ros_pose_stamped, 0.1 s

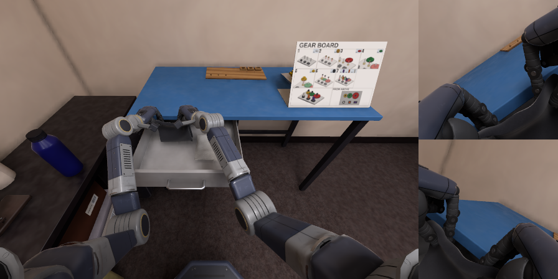R 684 134 849, 30 43 -85, 82 33 46, 1, tips 15 34 126, 25 50 126, 5 51 127, -10 43 56, -22 42 51. L 685 231 847, 44 -18 -88, -88 12 -47, 1, tips 15 -36 125, 25 -51 126, 7 -52 126, -10 -43 56, -22 -42 51. Base. Head 0 46. Camera 115 1 1323, 69 0 -72, 0 -100 0
right_pose: {position: {x: 0.6841, y: 0.1339, z: 0.8486}, orientation: {x: 0.511, y: 0.815, z: 0.272, w: 0.015}}
right_gripper: {position: 0.0013}
right_thumb: {thumb_x: 0.0150, thumb_y: 0.0343, thumb_z: 0.1257}
right_index: {index_x: 0.0247, index_y: 0.0502, index_z: 0.1257}
right_middle: {middle_x: 0.0048, middle_y: 0.0509, middle_z: 0.1270}
right_ring: {ring_x: -0.0101, ring_y: 0.0431, ring_z: 0.0559}
right_little: {little_x: -0.0220, little_y: 0.0418, little_z: 0.0509}
left_pose: {position: {x: 0.6849, y: 0.2308, z: 0.8473}, orientation: {x: -0.625, y: 0.740, z: -0.219, w: 0.115}}
left_gripper: {position: 0.0011}
left_thumb: {thumb_x: 0.0150, thumb_y: -0.0358, thumb_z: 0.1253}
left_index: {index_x: 0.0253, index_y: -0.0514, index_z: 0.1259}
left_middle: {middle_x: 0.0066, middle_y: -0.0523, middle_z: 0.1261}
left_ring: {ring_x: -0.0100, ring_y: -0.0428, ring_z: 0.0561}
left_little: {little_x: -0.0218, little_y: -0.0417, little_z: 0.0511}
base: {forward: 0.0000, left: 0.0000, turn_left: 0.000}
head: {pan: 0.002, tilt: 0.799}

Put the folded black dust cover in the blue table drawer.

right_pose: {position: {x: 0.6729, y: 0.1335, z: 0.8357}, orientation: {x: 0.512, y: 0.816, z: 0.269, w: 0.011}}
right_gripper: {position: 0.0000}
right_thumb: {thumb_x: 0.0167, thumb_y: 0.0547, thumb_z: 0.1189}
right_index: {index_x: 0.0218, index_y: 0.0400, index_z: 0.1219}
right_middle: {middle_x: 0.0050, middle_y: 0.0402, middle_z: 0.1212}
right_ring: {ring_x: -0.0103, ring_y: 0.0433, ring_z: 0.0557}
right_little: {little_x: -0.0216, little_y: 0.0418, little_z: 0.0509}
left_pose: {position: {x: 0.6736, y: 0.2314, z: 0.8354}, orientation: {x: -0.626, y: 0.741, z: -0.216, w: 0.111}}
left_gripper: {position: 0.0000}
left_thumb: {thumb_x: 0.0161, thumb_y: -0.0550, thumb_z: 0.1187}
left_index: {index_x: 0.0220, index_y: -0.0422, index_z: 0.1223}
left_middle: {middle_x: 0.0055, middle_y: -0.0431, middle_z: 0.1212}
left_ring: {ring_x: -0.0102, ring_y: -0.0431, ring_z: 0.0560}
left_little: {little_x: -0.0214, little_y: -0.0417, little_z: 0.0510}
